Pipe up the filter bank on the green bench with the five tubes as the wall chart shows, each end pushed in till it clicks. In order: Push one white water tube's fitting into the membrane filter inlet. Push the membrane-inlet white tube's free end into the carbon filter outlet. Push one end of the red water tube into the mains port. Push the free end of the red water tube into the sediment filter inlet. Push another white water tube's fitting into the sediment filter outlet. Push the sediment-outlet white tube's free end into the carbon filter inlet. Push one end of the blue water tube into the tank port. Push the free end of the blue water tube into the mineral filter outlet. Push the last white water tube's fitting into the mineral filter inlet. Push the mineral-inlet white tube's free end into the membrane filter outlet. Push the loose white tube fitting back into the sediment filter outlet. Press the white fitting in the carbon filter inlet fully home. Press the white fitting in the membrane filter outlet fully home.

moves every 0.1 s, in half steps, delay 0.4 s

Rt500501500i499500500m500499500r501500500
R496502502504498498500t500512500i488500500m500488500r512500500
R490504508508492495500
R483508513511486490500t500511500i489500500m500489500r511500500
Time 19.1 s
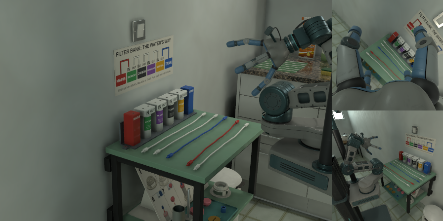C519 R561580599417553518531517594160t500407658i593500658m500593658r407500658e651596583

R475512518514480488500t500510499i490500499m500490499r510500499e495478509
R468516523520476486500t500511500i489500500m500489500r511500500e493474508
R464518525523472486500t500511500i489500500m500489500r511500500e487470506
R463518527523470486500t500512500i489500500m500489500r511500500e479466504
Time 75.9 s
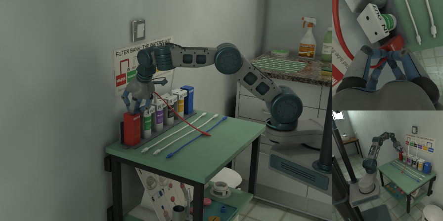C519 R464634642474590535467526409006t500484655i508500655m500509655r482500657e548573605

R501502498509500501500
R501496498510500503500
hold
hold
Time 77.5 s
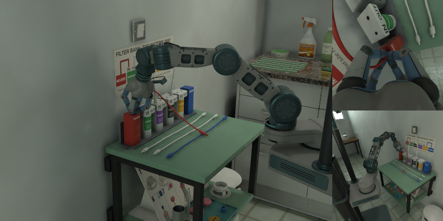C519 R464634642476591534468526409008t500483656i510500655m500510655r482500657e547574606

Rt500502500m500506502
Rm500507502r501500500
R501500498
R502490492m500508503
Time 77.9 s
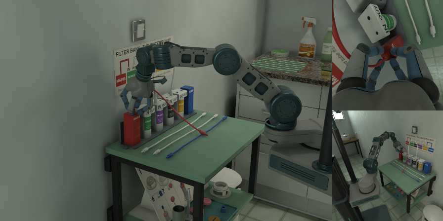C519 R464633642475591534467526409029t500473658i524500657m500521656r474500658e547574606

R508480479
R515470460m500502501
R530468450500496496500m500498499
R559474460500486488500m500496499e549452473
R586488493500474481500
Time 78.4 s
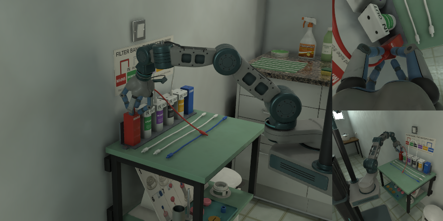C519 R464632640476591534468526409033t500475658i525500657m500527658r475500657e547574605

R602504528498466476500
R604518555496462472500
R606524565494460471500
R607522563493458473500
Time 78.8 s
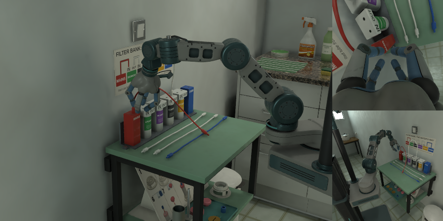C519 R473626632478592533476527407032t500475658i525500657m500526658r475500657e553568600

R607522563492458474500
R606522565492460474500e546484532
R604522564489460475500e538488530
R600522562488460477500
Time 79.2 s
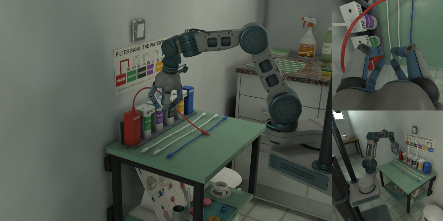C519 R496630643488596526510527404030t500475658i525500657m500525658r475500657e569555606

R594520558489462479500
R580518550491468483500
R558512535494476487500e522496534
R538508522495484492500e523496539
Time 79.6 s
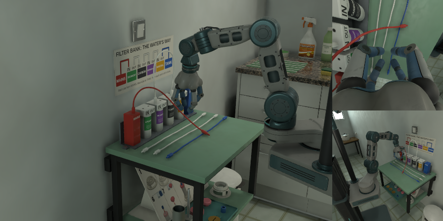C519 R520635656499599517544516411030t500475658i525500657m500525658r475500657e580551613

R518504513498494496500e514496527
hold
hold
hold
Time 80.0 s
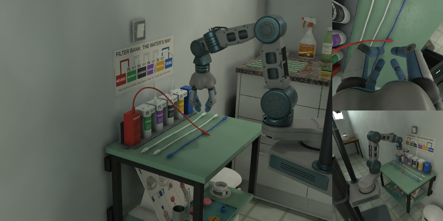C519 R535638666507599512563505423030t500475658i525500657m500525658r475500657e587549620

hold
hold
R498512503496502495500
R498528508492506490500
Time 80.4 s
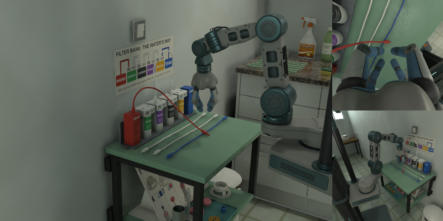C519 R537638666508599511564504424030t500475658i525500657m500525658r475500657e588549624

R495546513490510485500
R491558515489514479500
R490570517487516476500
R490576520487516476500
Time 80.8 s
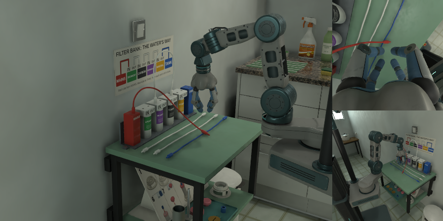C519 R536640667510599509563501423030t500475658i525500657m500525658r475500657e587549625

R500572512490512482500
R511562504494506490500
R513546501
R510530499
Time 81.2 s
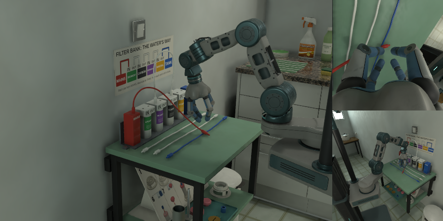C519 R535654670527596498553483417030t500475658i525500657m500525658r475500657e573555635

R505514499
hold
R502502501
hold
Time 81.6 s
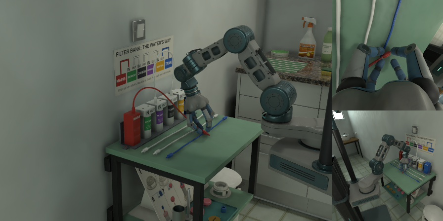C519 R537666671534594493548476416030t500475658i525500657m500525658r475500657e563563643

Rr499500501
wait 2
R502504501498502499500t500505500i495500500m500495500r504500501
R502504501498504499500r504500500
R503504502t500505500i495500500m500494500r504500500
Rt500505500i495500500m500494500r505500500
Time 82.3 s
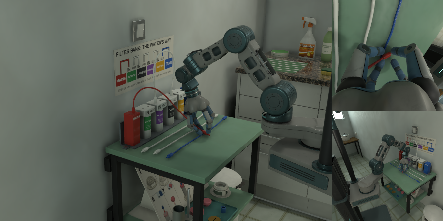C519 R537667671533594493549477416030t500475658i525500657m500525658r476500657e564563643

Rt500505500i495500500m500494500
Rt500505500i495500500m500494500r504500501
Rt500506500i495500500m500494500r504500500
Rt500500499i495500500m500499499r499500500
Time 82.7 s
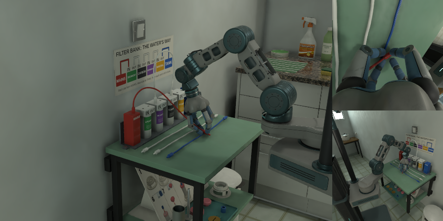C519 R537667671533594492547476415020t500480658i520500658m500520658r479500657e564563643

Rt500507497i491500496m500490495r509500496
Rt500518490i475500485m500473484r525500486
Rt500527483i463500472m500461472r538500474
Rt500529480i460500468m500458467r541500469
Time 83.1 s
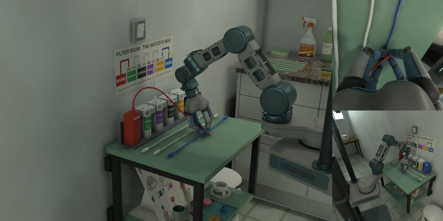C519 R537667671533594492547476415012t500485659i516500658m500516659r482500658e564563643

Rt500528481i461500469r540500470
Rm500459468
hold
hold
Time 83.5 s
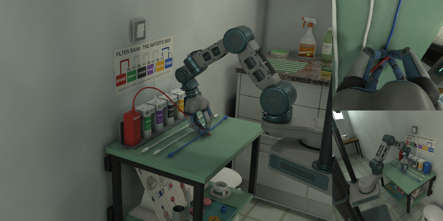C519 R537667671533594492547476415008t500486657i513500657m500514658r484500657e563563644

R500484500501500505500
R500462500504502509500
R493434496506502517500
R480416490507504523500
R457412482509504528500
R435420473508504533500
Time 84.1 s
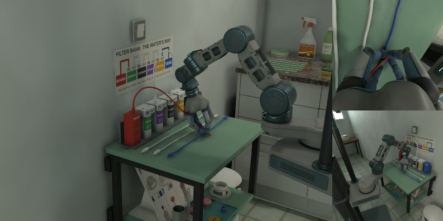C519 R537666671532594492547477415008t500487657i512500657m500514658r485500657e565562643

R421432469509506536500
R414438468509506536500
R411440466507506535500
R409442465506506536500
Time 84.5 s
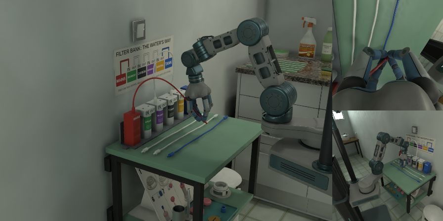C519 R532649669516599497548490413008t500487657i512500657m500514658r485500657e576554635

R411444466508506537500
R410448467508506537500
R409466474507504532500
R412488483504504525500
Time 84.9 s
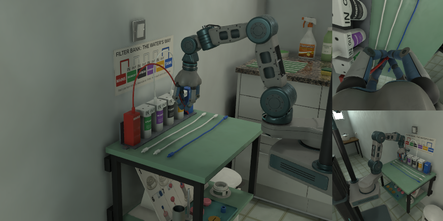C519 R513635662489599504544508411008t500487657i512500657m500514658r485500657e581551627

R429504490503502518500
R452510495503500511500
R475506499501500505500
hold
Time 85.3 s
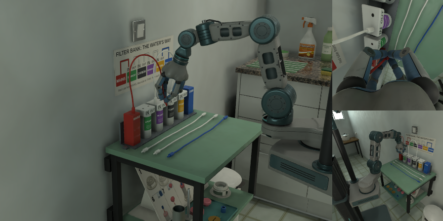C519 R492624655465593510536524410008t500487657i512500657m500514658r485500657e581550622

hold
hold
hold
hold
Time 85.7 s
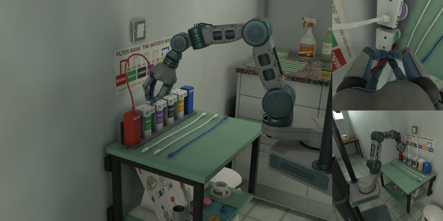C519 R481625654457589512533528410008t500487657i512500657m500514658r485500657e576552623

R487502506501500503500
R474504512
R466508515
R466508515499502502500
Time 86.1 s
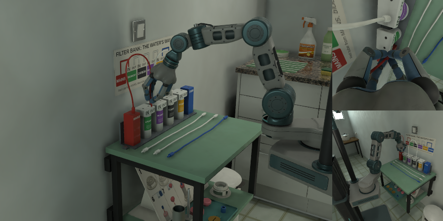C519 R481625654456589512533528410008t500487657i512500657m500514658r485500657e576552623

R478512510
R492514505
R499514502
R500514500
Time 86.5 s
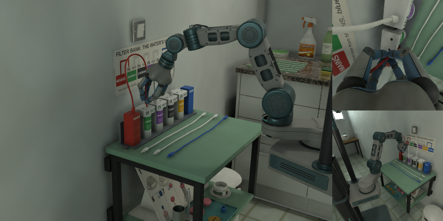C519 R475627656455589512532529410008t500487657i512500657m500514658r485500657e572554625

R500516500
R500520500
hold
hold
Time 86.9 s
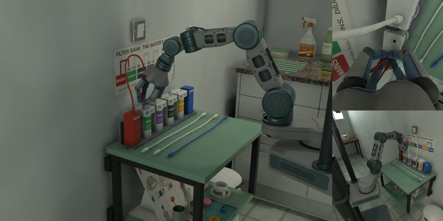C519 R473629657455588512532529410008t500487657i512500657m500514658r485500657e569556626

hold
R500506500
R497492501
R496492502
R496496502
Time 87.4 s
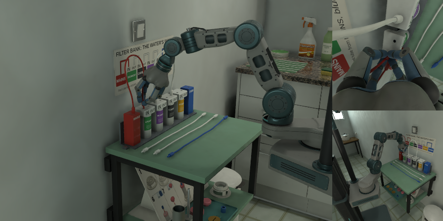C519 R473629657454588512531529410008t500487657i512500657m500514658r484500657e569556626

R497506501
R500512500
R502516501
R502516501
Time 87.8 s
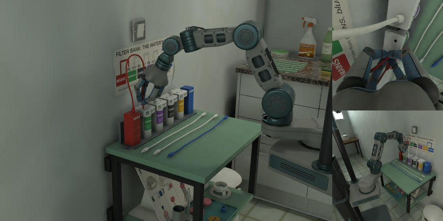C519 R472628658455588512532528409008t500487657i512500657m500514658r485500657e569556627

R501514503
hold
R501512503501500498500
hold
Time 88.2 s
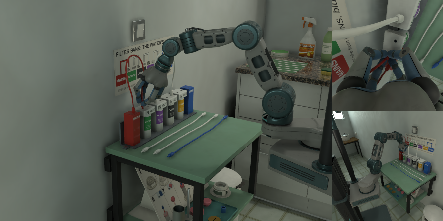C519 R472630657454588512532529410008t500487657i512500657m500514658r485500657e568556627

hold
R502520501501500503500
R504526500500500507500
R503528499
R499532502
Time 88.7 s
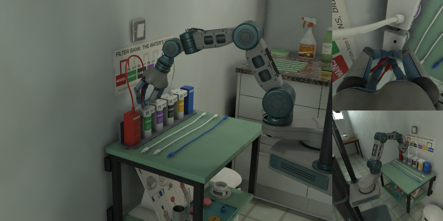C519 R472630657454588512532529410008t500487657i512500657m500514658r485500657e568556627

R499532502499500495500
R499534502498500492500
R496532502498502492500
R496528502498502492500
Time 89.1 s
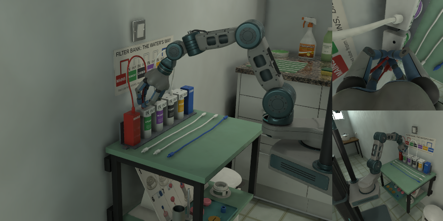C519 R472631657450586513530531410008t500487657i512500657m500514658r484500657e570555626

hold
hold
R499512502499500495500
R499498502
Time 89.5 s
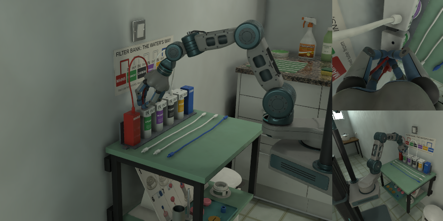C519 R472633657451586512531530410008t500487657i512500657m500514658r485500657e569556627

R500496500
R502496501
hold
hold
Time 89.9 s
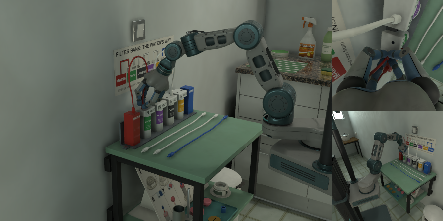C519 R472632657453587512531529410008t500487657i512500657m500514658r485500657e568556627

Rt500524484i466500473m500463471r536500474
R500498500t500511492i483500487m500480486r519500487
Rt500494499i505500498m500503497r498500498
Rt500488501i513500501m500511500r490500501
R502498501t500487502i514500502m500512501r489500502
Rt500491502i512500502m500511501
Rt500498501i505500501m500504501r496500501
